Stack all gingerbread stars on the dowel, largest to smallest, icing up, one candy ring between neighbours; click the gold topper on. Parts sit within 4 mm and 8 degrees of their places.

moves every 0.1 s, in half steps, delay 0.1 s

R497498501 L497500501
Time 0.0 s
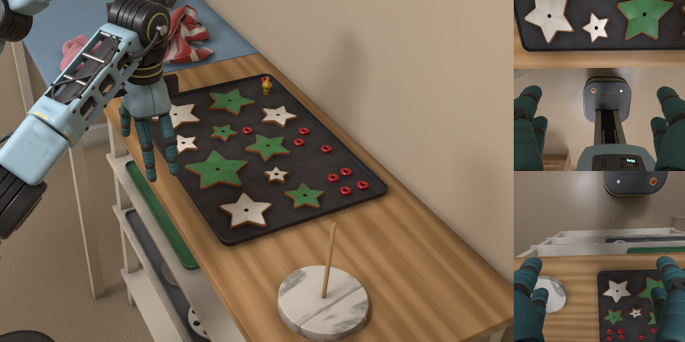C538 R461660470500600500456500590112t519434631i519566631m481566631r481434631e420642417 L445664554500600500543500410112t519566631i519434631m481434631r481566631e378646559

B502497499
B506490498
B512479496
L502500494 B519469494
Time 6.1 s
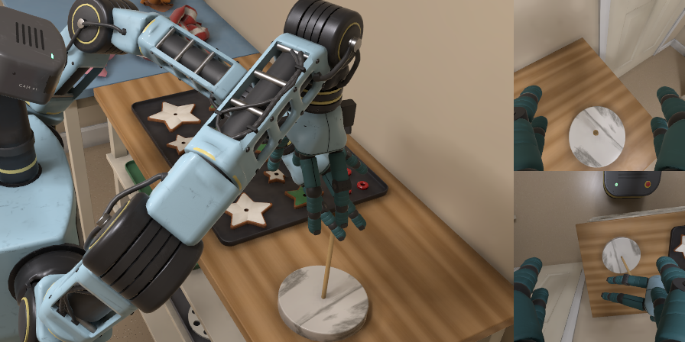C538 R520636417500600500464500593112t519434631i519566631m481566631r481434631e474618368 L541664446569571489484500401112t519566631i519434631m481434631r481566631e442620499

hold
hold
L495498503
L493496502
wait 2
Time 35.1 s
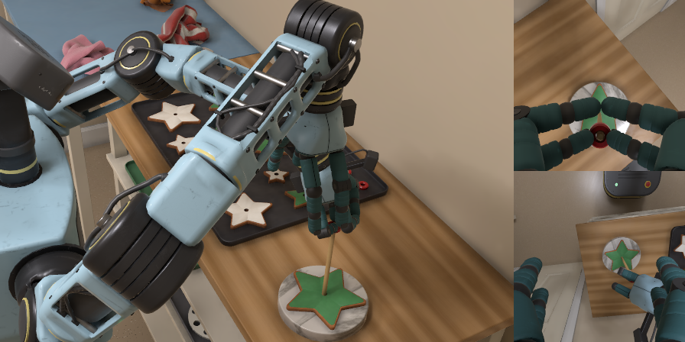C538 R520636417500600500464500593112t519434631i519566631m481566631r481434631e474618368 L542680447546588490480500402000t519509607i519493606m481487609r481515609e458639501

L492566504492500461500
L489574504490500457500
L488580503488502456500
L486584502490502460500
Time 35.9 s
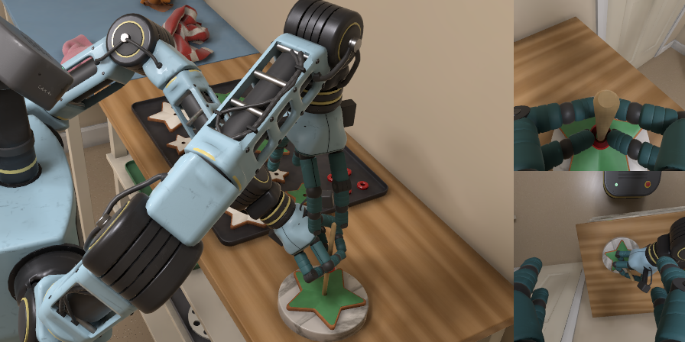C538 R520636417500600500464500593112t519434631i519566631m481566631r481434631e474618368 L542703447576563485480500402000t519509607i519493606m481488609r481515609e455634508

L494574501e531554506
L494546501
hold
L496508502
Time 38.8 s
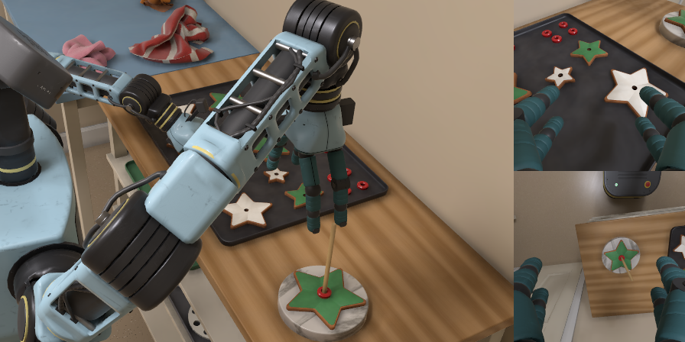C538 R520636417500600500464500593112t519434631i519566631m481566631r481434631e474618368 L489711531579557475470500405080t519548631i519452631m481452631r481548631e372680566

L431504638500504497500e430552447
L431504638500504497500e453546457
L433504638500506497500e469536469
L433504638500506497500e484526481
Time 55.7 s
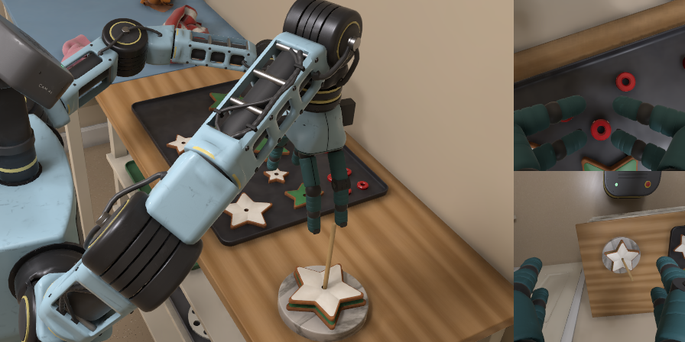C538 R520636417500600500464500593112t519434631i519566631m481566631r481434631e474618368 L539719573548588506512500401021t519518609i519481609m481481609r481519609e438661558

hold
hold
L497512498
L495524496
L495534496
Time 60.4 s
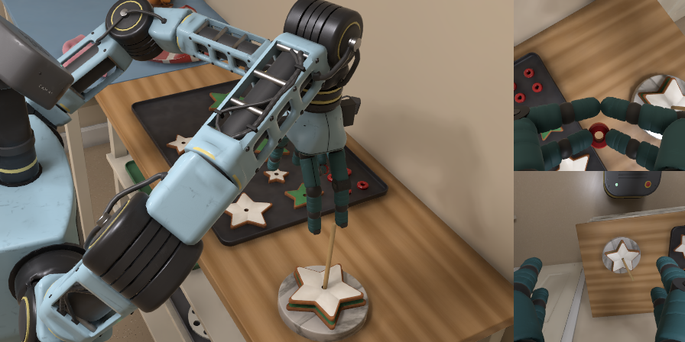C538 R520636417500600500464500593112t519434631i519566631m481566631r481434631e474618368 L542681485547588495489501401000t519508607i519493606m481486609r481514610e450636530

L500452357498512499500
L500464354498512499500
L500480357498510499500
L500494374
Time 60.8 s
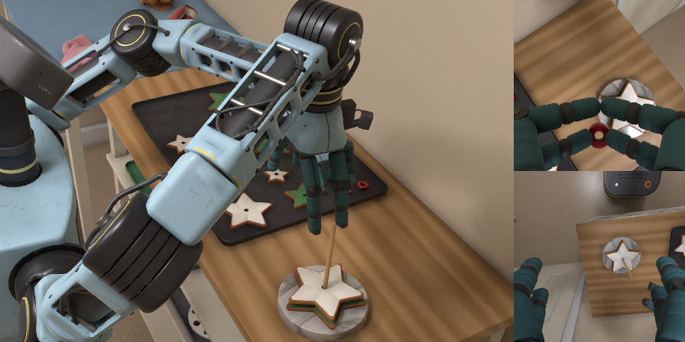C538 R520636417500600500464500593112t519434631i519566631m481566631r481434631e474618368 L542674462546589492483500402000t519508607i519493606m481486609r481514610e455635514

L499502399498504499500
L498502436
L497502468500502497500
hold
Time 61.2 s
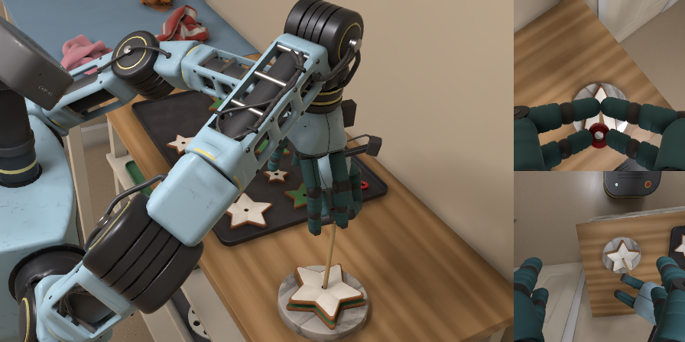C538 R520636417500600500464500593112t519434631i519566631m481566631r481434631e474618368 L543674447545589491481500402000t519508607i519493606m481486609r481514610e458638499

hold
hold
hold
hold
hold
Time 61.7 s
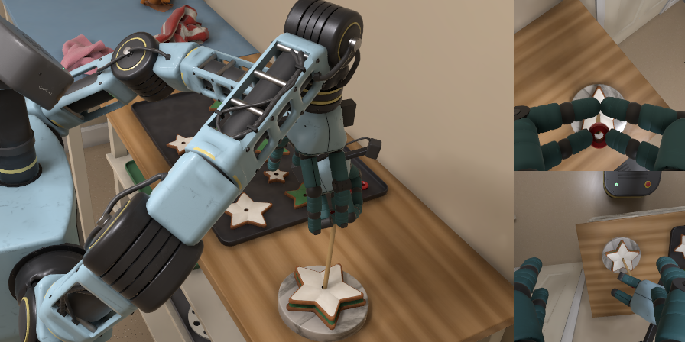C538 R520636417500600500464500593112t519434631i519566631m481566631r481434631e474618368 L543674446546588491480500402000t519508607i519493606m481486609r481514610e458638498

L496498505
hold
hold
hold
hold
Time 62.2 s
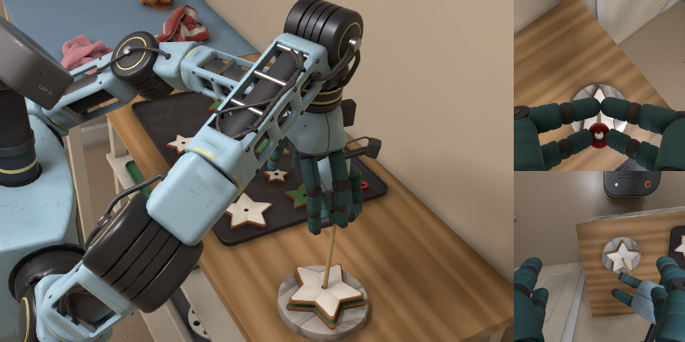C538 R520636417500600500464500593112t519434631i519566631m481566631r481434631e474618368 L543674446546588491480500402000t519508607i519493606m481486609r481514610e457638498

L496502502
L496506502
L496510502499500502500e500500497
L496512502
L496514502
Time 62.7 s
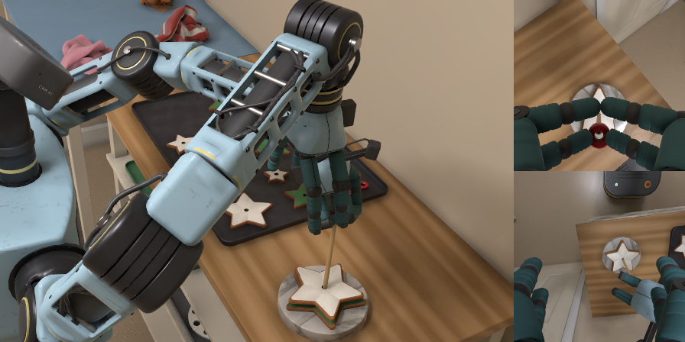C538 R520636417500600500464500593112t519434631i519566631m481566631r481434631e474618368 L543675446546588491480500402000t519508607i519493606m481486609r481514610e457638499

L494514501
L496514502
L496514502
L498514503
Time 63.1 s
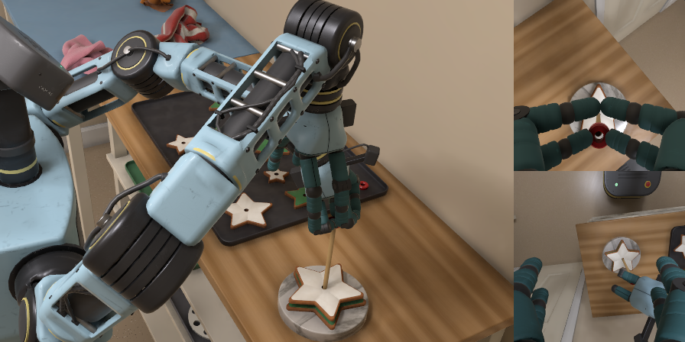C538 R520636417500600500464500593112t519434631i519566631m481566631r481434631e474618368 L542678446546589490480500402000t519508607i519493606m481486609r481514610e457638499

L497514500
L497512500
hold
hold
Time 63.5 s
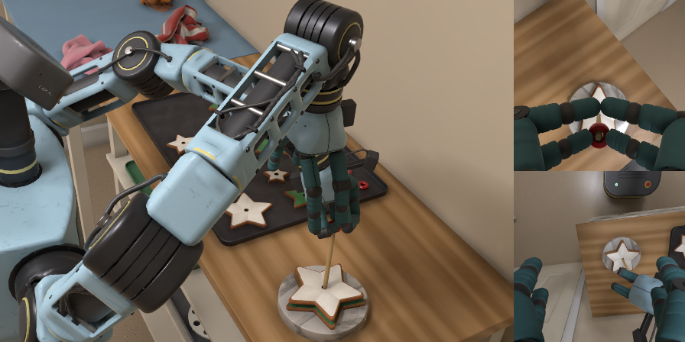C538 R520636417500600500464500593112t519434631i519566631m481566631r481434631e474618368 L542680446546589491480500402000t519508607i519493606m481486609r481514610e458638500

hold
hold
L496512502500500493500
L496528502498500483500
L493548502496500472500
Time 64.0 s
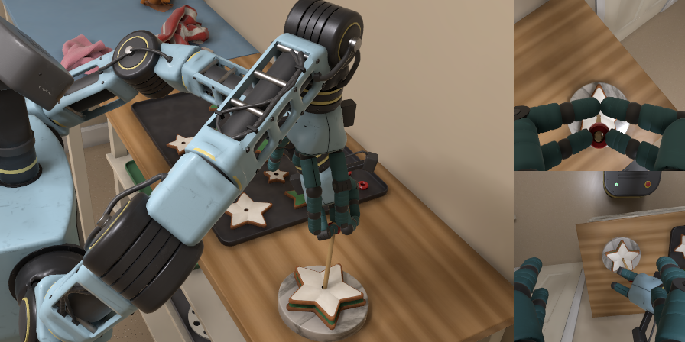C538 R520636417500600500464500593112t519434631i519566631m481566631r481434631e474618368 L542681446547588491480500402000t519508607i519493606m481486609r481514610e458638500

L492560504492500464500
L490568503490500460500
L488572503490502460500
L488574503490502460500e483476502
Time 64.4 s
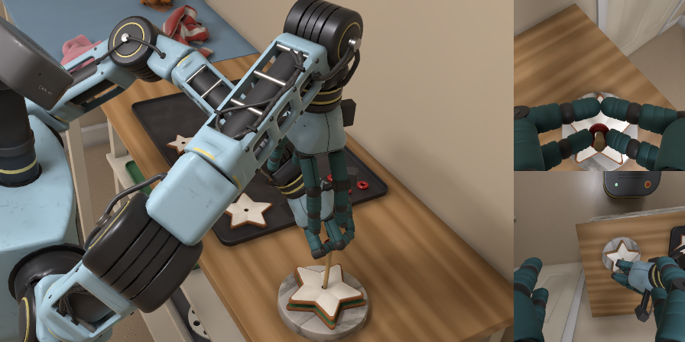C538 R520636417500600500464500593112t519434631i519566631m481566631r481434631e474618368 L543690447563576489481501402000t519508607i519493606m481486609r481514610e455635507

L485578504492502461500e495492496
L486584502493502472500e514518501
L489588502e530546513
L493578500
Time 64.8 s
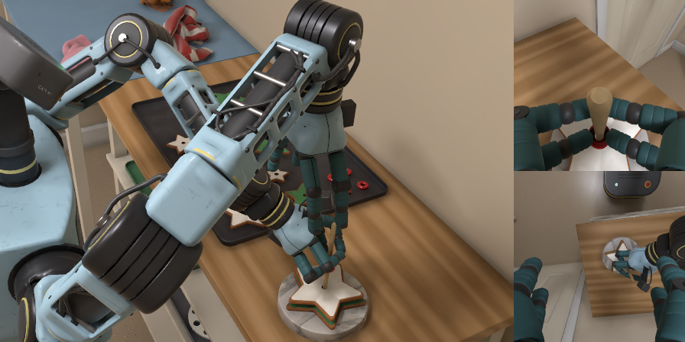C538 R520636417500600500464500593112t519434631i519566631m481566631r481434631e474618368 L542702447577562485480501402000t519508607i519493606m481486609r481514610e454633507

L494564501
L494538501498500499500
hold
L496506502
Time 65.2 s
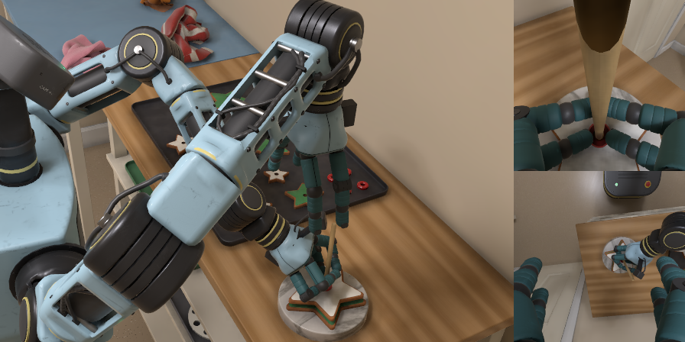C538 R520636417500600500464500593112t519434631i519566631m481566631r481434631e474618368 L541712447578561484480500402000t519508607i519493606m481486609r481514610e458639508

hold
Lm500507495
hold
L496498502m500507496r500492495
L488482503t500506509i500494509m500501505r500499505
L471462508t500522520i500477521m500484517r500516517
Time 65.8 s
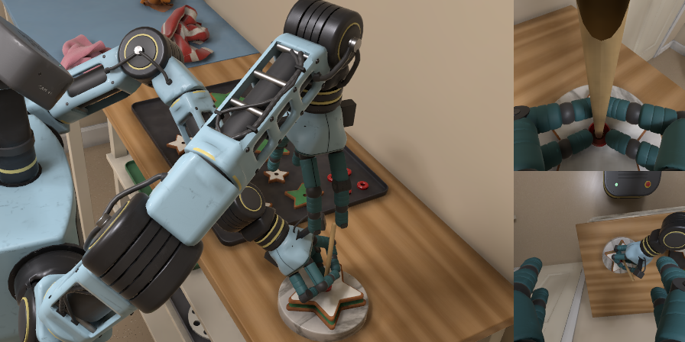C538 R520636417500600500464500593112t519434631i519566631m481566631r481434631e474618368 L541712447577561484480500402000t519509607i519493606m481486609r481514610e458640509

L439452521t500533522i500464524m500472520r500529520
L411454538i500470516m500474515r500526515
L408468568501498498500t500516506i500478508m500479508r500521508e447452573
L420482600501496498500t500508502e444462588
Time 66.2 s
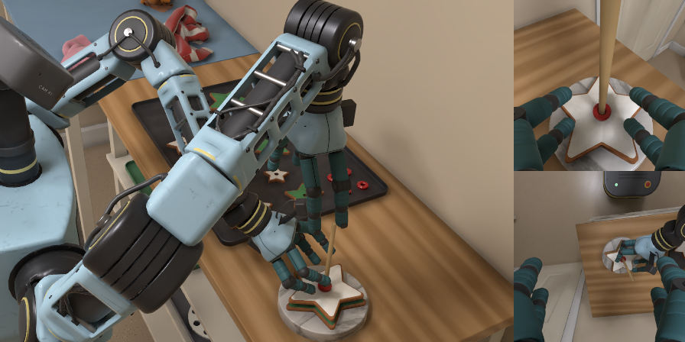C538 R520636417500600500464500593112t519434631i519566631m481566631r481434631e474618368 L532706450578561484480500402062t519540630i519462629m481463629r481537629e454634514

L440494625501494498500r500506501e441478598
L453502638498494499500e438490606
L461506641498494499500e434504610
L463508642498494499500e430530625
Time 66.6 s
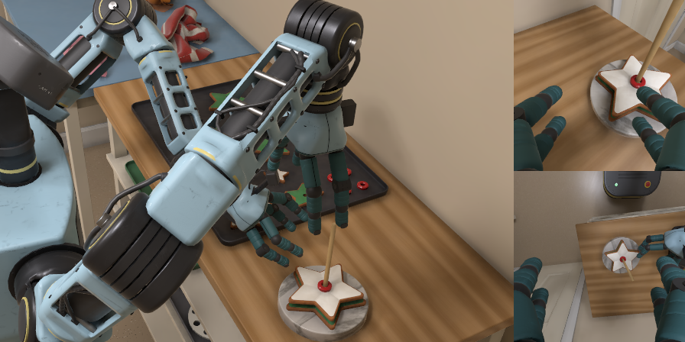C538 R520636417500600500464500593112t519434631i519566631m481566631r481434631e474618368 L522705469579559485482500402075t519545631i519455631m481455631r481545631e445630529

L464508643500494500500e422556636
L464508643501494498500e413584642
L467508646501492498500e399598634
L467510646501492498500e385608619
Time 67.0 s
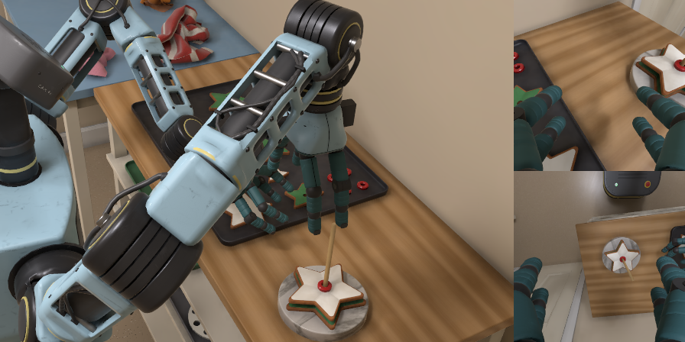C538 R520636417500600500464500593112t519434631i519566631m481566631r481434631e474618368 L518706488580559487484500401075t519545631i519454631m481455631r481545631e433636549

L467510646501492498500e375612599
L466510645501492498500e368612578
L467510646500492497500e368604555
L466510645501492496500e371596535
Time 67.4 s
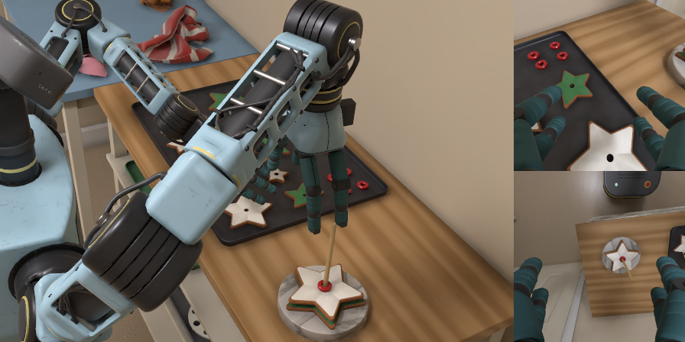C538 R520636417500600500464500593112t519434631i519566631m481566631r481434631e474618368 L513707511581558490487500401075t519545631i519454631m481455631r481545631e414653567

L466508645e377580517
L466508645502492497500
L466508645501492498500
L467508643500492497500
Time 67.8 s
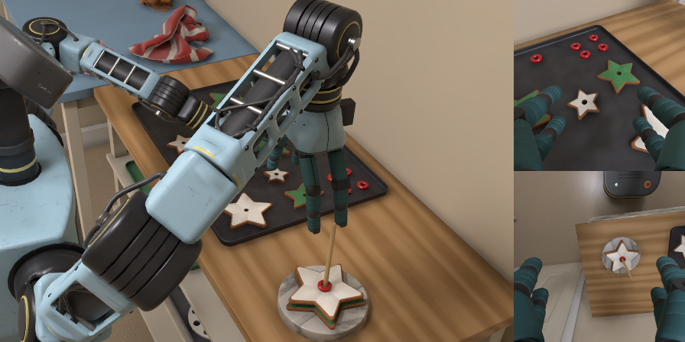C538 R520636417500600500464500593112t519434631i519566631m481566631r481434631e474618368 L507709537582557493491500400075t519545631i519454631m481455631r481545631e394667571

L467508643500494497500
L467506643500494497500
L467506643502494497500
L467506643502494497500
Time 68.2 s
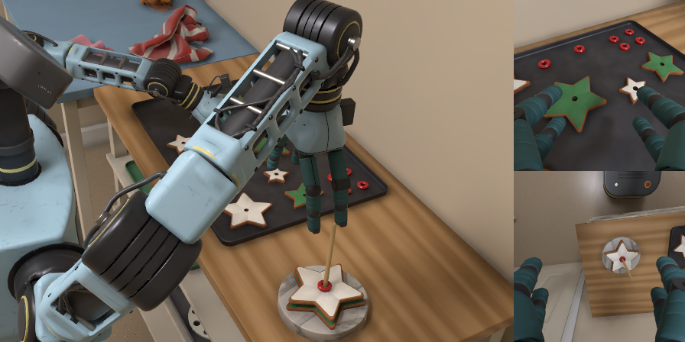C538 R520636417500600500464500593112t519434631i519566631m481566631r481434631e474618368 L502710560583556495494499400075t519545631i519454631m481455631r481545631e381674569

L467506643502494497500
L464506643501494498500
L465506642500494497500
L465506642501494498500
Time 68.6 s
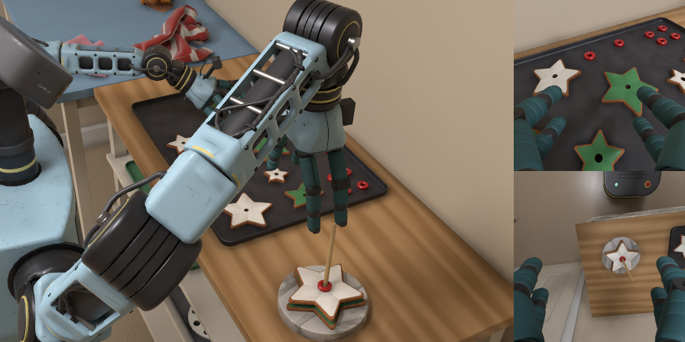C538 R520636417500600500464500593112t519434631i519566631m481566631r481434631e474618368 L497711583584555497497500400075t519545631i519454631m481455631r481545631e376676568

L467506643502494497500
L468506639502494497500
L470506623501494498500
L475504599
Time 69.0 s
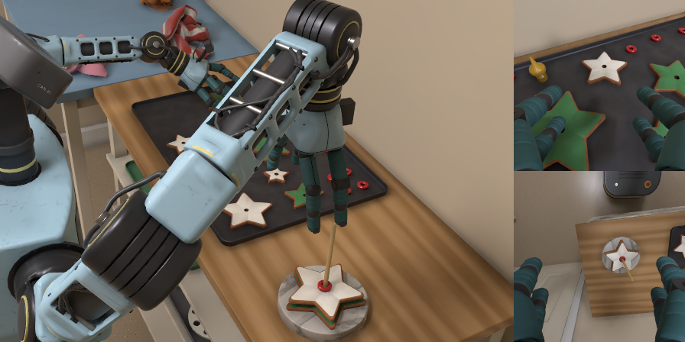C538 R520636417500600500464500593112t519434631i519566631m481566631r481434631e474618368 L492713605585553499499500400075t519545631i519454631m481455631r481545631e378676568

L485500564
hold
L497498510
hold
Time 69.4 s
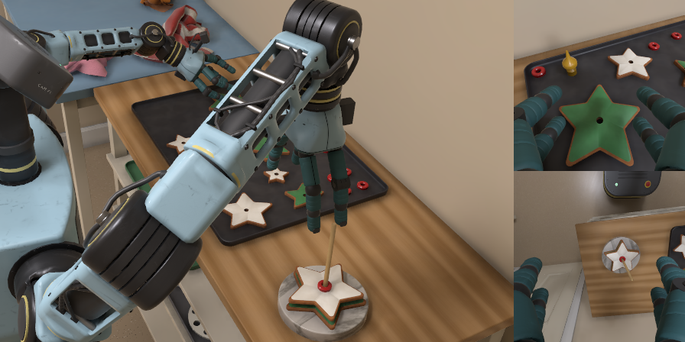C538 R520636417500600500464500593112t519434631i519566631m481566631r481434631e474618368 L490713615585553500501500400075t519545631i519454631m481455631r481545631e382674569

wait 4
L501498496
L502498494
hold
hold
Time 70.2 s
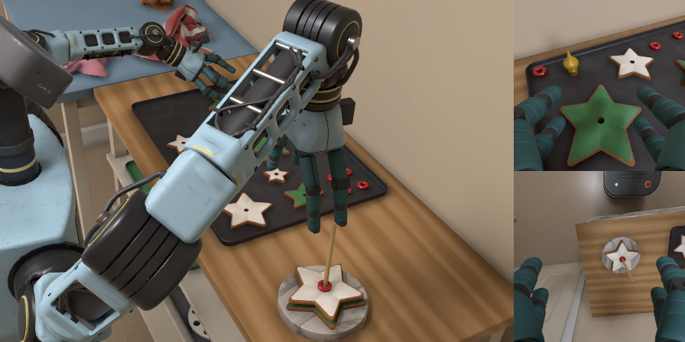C538 R520636417500600500464500593112t519434631i519566631m481566631r481434631e474618368 L490713616585553501501500400075t519545631i519454631m481455631r481545631e382674569

hold
L498516496
L496532495
L495542496
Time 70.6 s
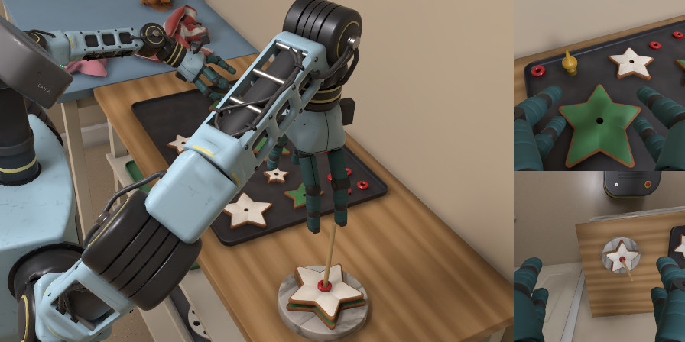C538 R520636417500600500464500593112t519434631i519566631m481566631r481434631e474618368 L490714615585553501501500400075t519545631i519454631m481455631r481545631e382674570

L497538498
L497526498
hold
hold
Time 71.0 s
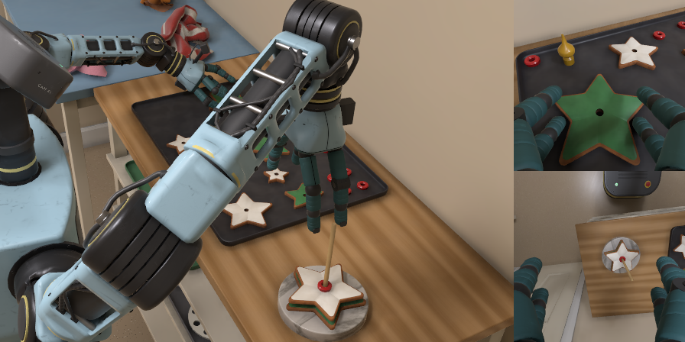C538 R520636417500600500464500593112t519434631i519566631m481566631r481434631e474618368 L490720615585553501501500400075t519545631i519454631m481455631r481545631e383674570

hold
hold
Lm500506500r500490500
Lm500515500
hold
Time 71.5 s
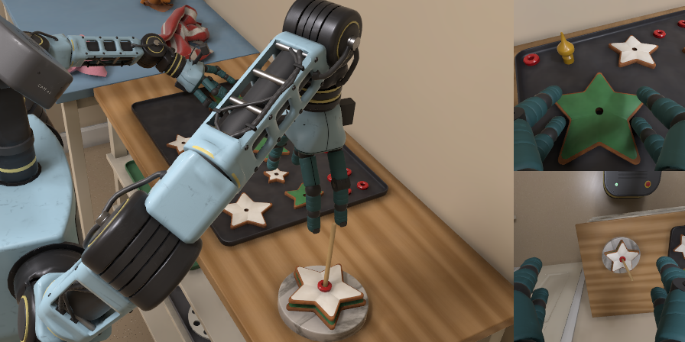C538 R520636417500600500464500593112t519434631i519566631m481566631r481434631e474618368 L489721615585553501501500400075t519545631i519454631m481455631r481542631e383674570

Lr500493500
Lr500489500
Lr500484499
Lr500483499
hold
Lr500483498
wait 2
L501476498
L503450500
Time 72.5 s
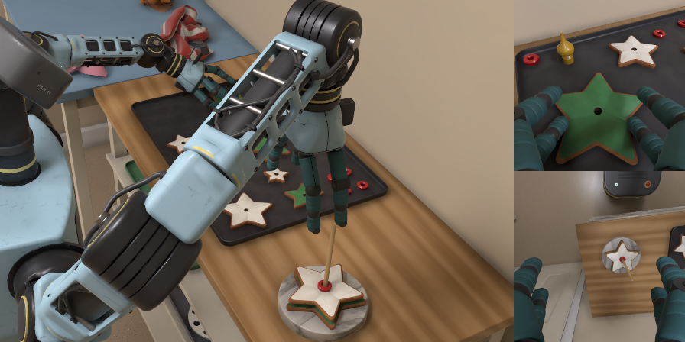C538 R520636417500600500464500593112t519434631i519566631m481566631r481434631e474618368 L489721615585553501501500400075t519545631i519454631m481458632r481538631e383675570

L504408498
L502378497501502498500
L500358493
L501352486500504500500
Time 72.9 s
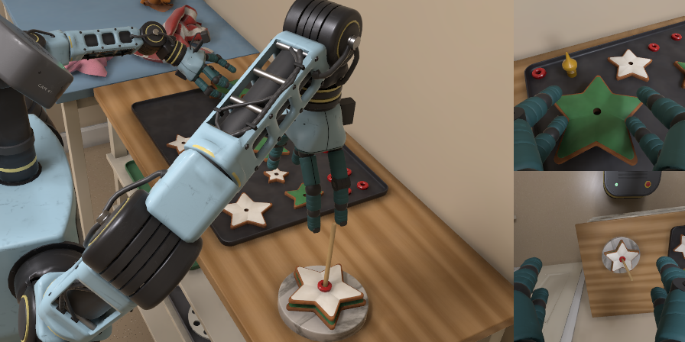C538 R520636417500600500464500593112t519434631i519566631m481566631r481434631e474618368 L490710615585553501501500400075t519545631i519454631m481457632r481537631e381674569

L509368459500504500500
L520390424500504500500
L528422391501504498500
L533448367501504498500
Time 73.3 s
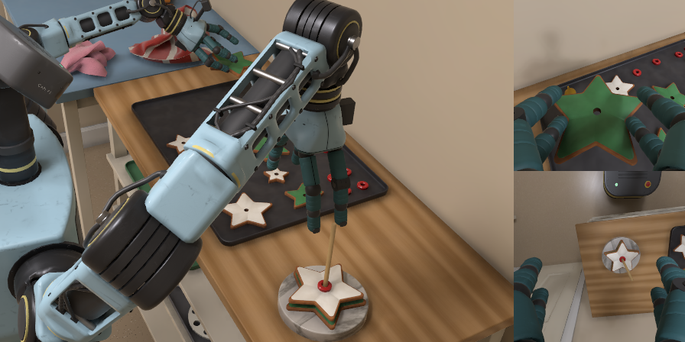C538 R520636417500600500464500593112t519434631i519566631m481566631r481434631e474618368 L491689610585553499499500400075t519545631i519454631m481457632r481537631e381672569

L536466357498506499500
L537476352498506499500
L538480351498508499500
L537480348
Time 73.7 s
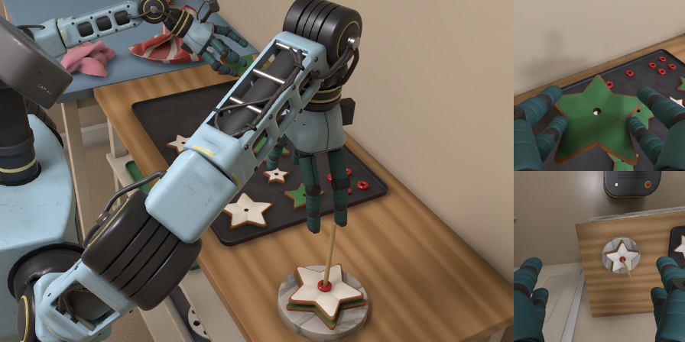C538 R520636417500600500464500593112t519434631i519566631m481566631r481434631e474618368 L497682589585553498497500400075t519545631i519454631m481457632r481537631e379672569

L537480348500508500500
L537480348500508500500
L536480349e545466507
L538480351498508499500e554456505
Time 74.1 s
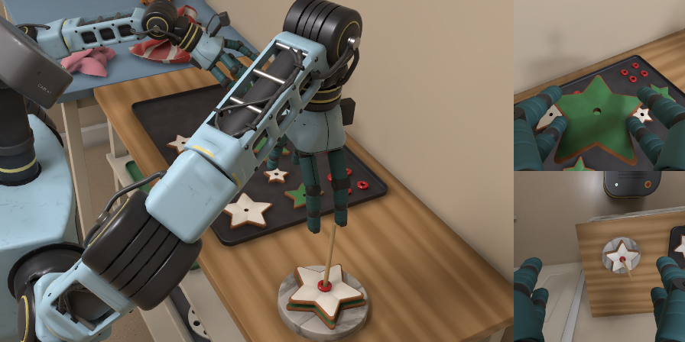C538 R520636417500600500464500593112t519434631i519566631m481566631r481434631e474618368 L503679566584553495494501400075t519545631i519454631m481457632r481537631e383670570

L538480351
L535480351500508500500
L535480351500506500500
L535480351500506500500
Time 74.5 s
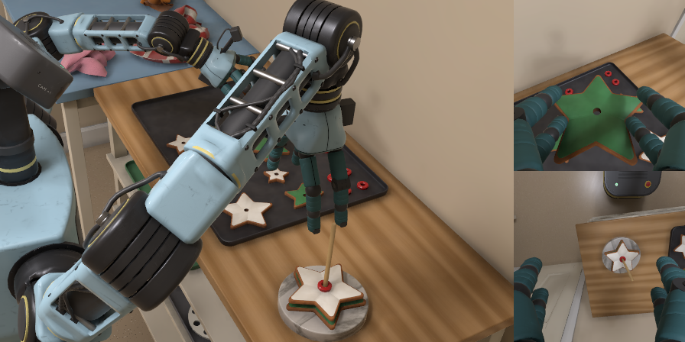C538 R520636417500600500464500593112t519434631i519566631m481566631r481434631e474618368 L510677543584553492491500400075t519545631i519454631m481457632r481537631e392663570

L535480351498506499500e596434480
L535480351498506499500e600432470
L537480352498506499500e603432460
L537480352500506500500e607434448
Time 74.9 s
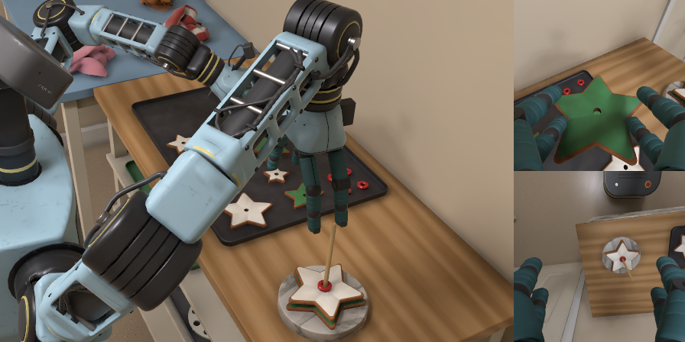C538 R520636417500600500464500593112t519434631i519566631m481566631r481434631e474618368 L516673519584553490488500401075t519545631i519454631m481457632r481537631e407653568

L537480352501508498500e607438438
L537480352e606444430
L537480352500506497500e603450420
L537480352498506499500e599456409
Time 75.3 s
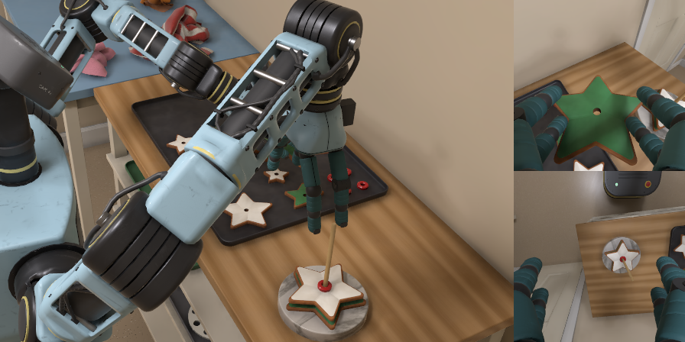C538 R520636417500600500464500593112t519434631i519566631m481566631r481434631e474618368 L522671496584554488485501401075t519545631i519454631m481457632r481537631e424643559

L537484352498506499500e595464401
L537488352e588470394
L535496354500506497500e583480390
L535502358e576488387
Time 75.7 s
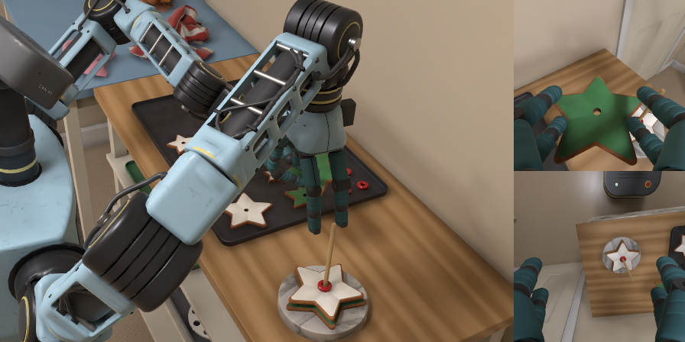C538 R520636417500600500464500593112t519434631i519566631m481566631r481434631e474618368 L528668473583554485482500402075t519545631i519454631m481457632r481537631e439636544

L530506375
L523506400498504499500
L514504435
hold
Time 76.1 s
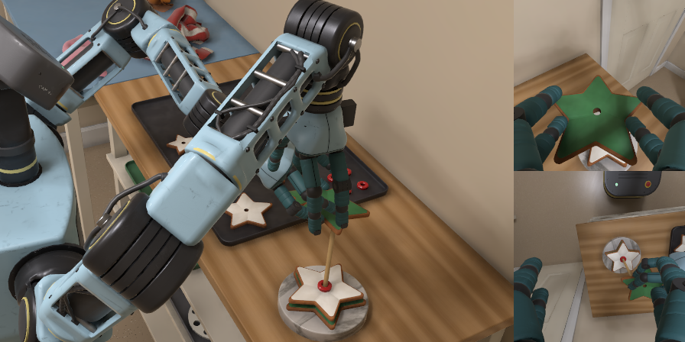C538 R520636417500600500464500593112t519434631i519566631m481566631r481434631e474618368 L534669452583553484481500402075t519545631i519454631m481457632r481537631e450634527

L502498491
hold
hold
hold
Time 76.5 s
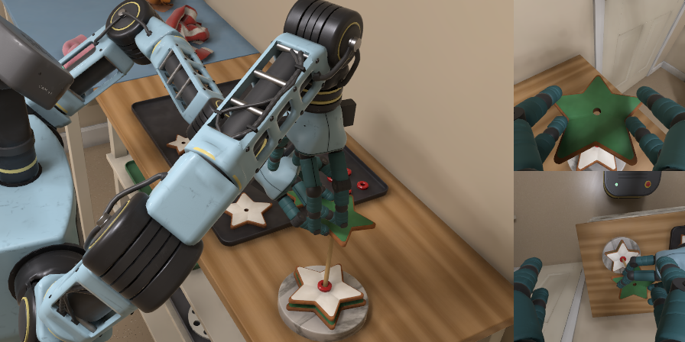C538 R520636417500600500464500593112t519434631i519566631m481566631r481434631e474618368 L535669448583553483480500402075t519545631i519454631m481457632r481537631e451635524

hold
hold
L496498505
L495498506
hold
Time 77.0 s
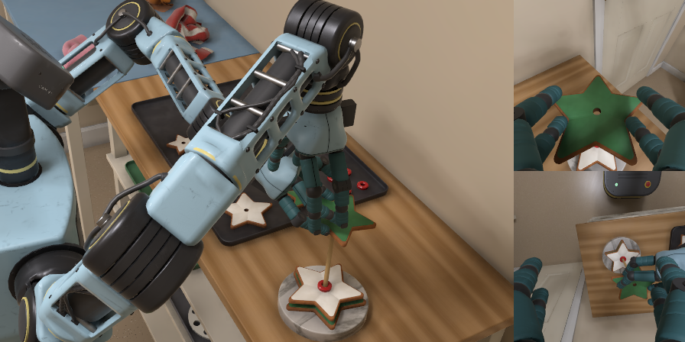C538 R520636417500600500464500593112t519434631i519566631m481566631r481434631e474618368 L535669448583553483480500402075t519545631i519454631m481457632r481537631e451635524

hold
hold
hold
L496502499500500497500
L493506500500500493500
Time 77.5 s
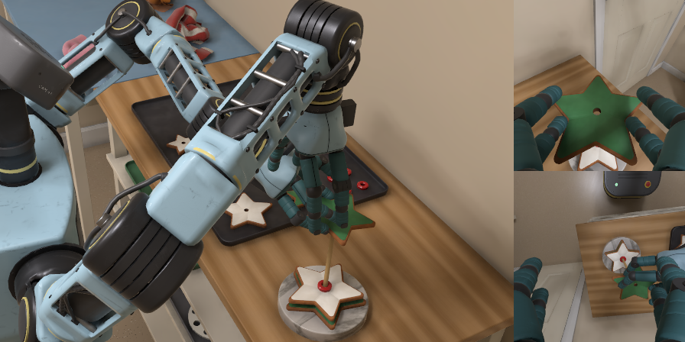C538 R520636417500600500464500593112t519434631i519566631m481566631r481434631e474618368 L535669448583553483480500402075t519545631i519454631m481457632r481537631e451635524

L491510498499500492500
L491512498499500492500
L494512498
L496512499
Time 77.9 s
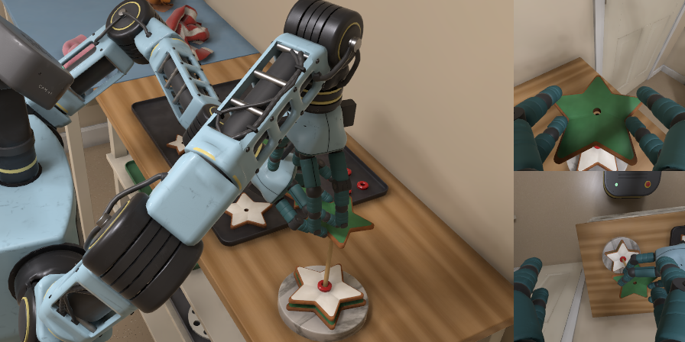C538 R520636417500600500464500593112t519434631i519566631m481566631r481434631e474618368 L534671448585549482480500402075t519545631i519454631m481457632r481537631e451635525

L497514500
L496514502
L496510502
hold
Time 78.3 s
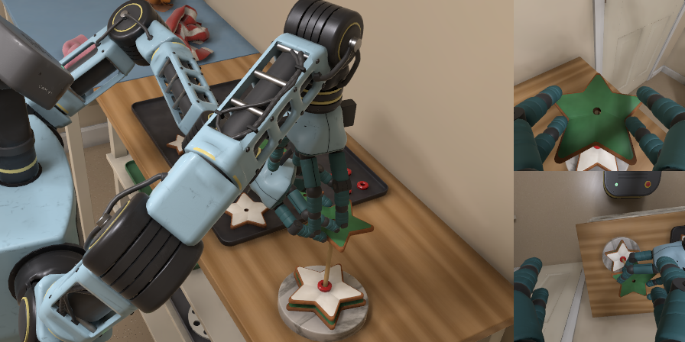C538 R520636417500600500464500593112t519434631i519566631m481566631r481434631e474618368 L534673448585549482480501402075t519545631i519454631m481457632r481537631e452636525

hold
L497500500
hold
hold
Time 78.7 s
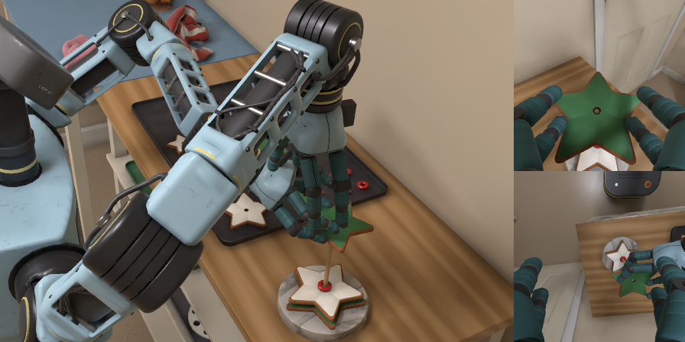C538 R520636417500600500464500593112t519434631i519566631m481566631r481434631e474618368 L534674448585549482480500402075t519545631i519454631m481457632r481537631e452636525

L497514500
L497532500500500503500
L497558500501500506500
L499580502501500508500e518524493
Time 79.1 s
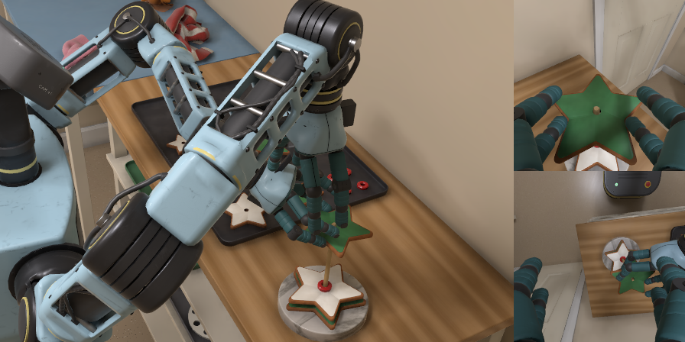C538 R520636417500600500464500593112t519434631i519566631m481566631r481434631e474618368 L534677448585549483480500402075t519545631i519454631m481457632r481537631e453637525

L499600502
L496610502501500506500
L496612502
L496606502
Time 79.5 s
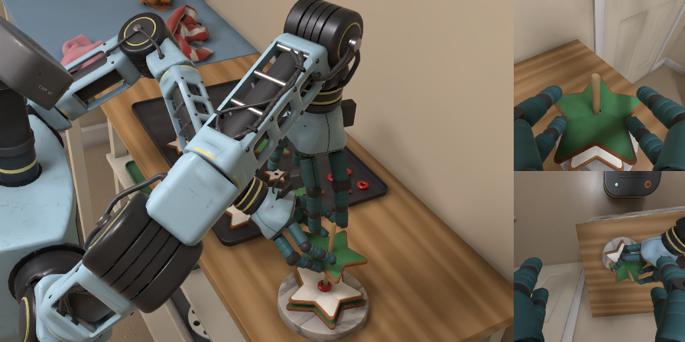C538 R520636417500600500464500593112t519434631i519566631m481566631r481434631e474618368 L534692448583553483480500402075t519545631i519454631m481457632r481537631e456642524

L496590502
L494568501
L494542501
hold
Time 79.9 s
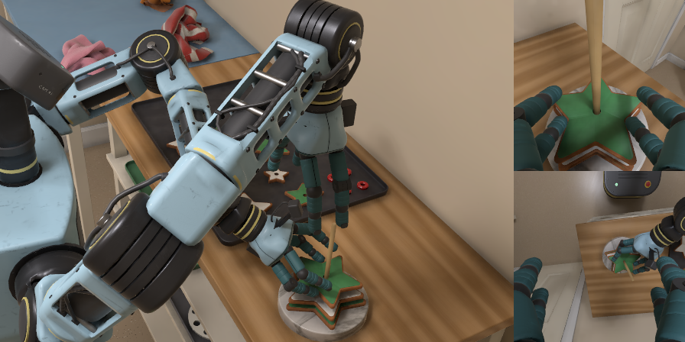C538 R520636417500600500464500593112t519434631i519566631m481566631r481434631e474618368 L534706448583553483480500402075t519545631i519454631m481457632r481537631e460649523

hold
hold
hold
Lm500506500r500499500
